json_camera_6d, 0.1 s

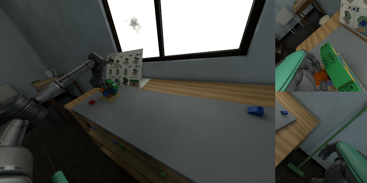R 498 80 -110, 23 84 50, 46 -54 70, 54, tips 15 12 124, 24 81 126, 7 81 125, -10 40 66, -21 39 59. L -234 -16 627, 22 84 49, 79 14 -59, 17, tips 15 -23 109, 18 -64 109, 6 -45 63, -10 -43 56, -22 -41 51. Base. Head 35 12. Camera 344, -22 -84 -50
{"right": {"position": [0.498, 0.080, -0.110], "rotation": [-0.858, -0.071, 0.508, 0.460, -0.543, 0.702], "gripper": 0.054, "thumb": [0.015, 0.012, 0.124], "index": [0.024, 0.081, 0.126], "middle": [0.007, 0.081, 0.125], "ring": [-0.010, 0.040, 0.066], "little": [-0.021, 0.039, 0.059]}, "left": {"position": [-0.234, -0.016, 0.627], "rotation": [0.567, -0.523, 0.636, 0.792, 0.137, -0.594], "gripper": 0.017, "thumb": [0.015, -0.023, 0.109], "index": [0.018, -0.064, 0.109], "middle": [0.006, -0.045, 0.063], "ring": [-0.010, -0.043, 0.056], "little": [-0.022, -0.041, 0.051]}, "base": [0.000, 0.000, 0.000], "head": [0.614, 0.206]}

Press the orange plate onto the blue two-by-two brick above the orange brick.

{"right": {"position": [0.498, 0.080, -0.110], "rotation": [-0.859, -0.071, 0.508, 0.460, -0.542, 0.703], "gripper": 0.054, "thumb": [0.015, 0.012, 0.124], "index": [0.024, 0.081, 0.125], "middle": [0.007, 0.082, 0.125], "ring": [-0.010, 0.040, 0.065], "little": [-0.021, 0.039, 0.059]}, "left": {"position": [-0.234, -0.016, 0.628], "rotation": [0.568, -0.523, 0.636, 0.793, 0.139, -0.594], "gripper": 0.001, "thumb": [0.014, -0.032, 0.102], "index": [0.021, -0.048, 0.100], "middle": [0.006, -0.044, 0.063], "ring": [-0.010, -0.043, 0.056], "little": [-0.021, -0.041, 0.051]}, "base": [0.000, 0.000, 0.000], "head": [0.614, 0.207]}
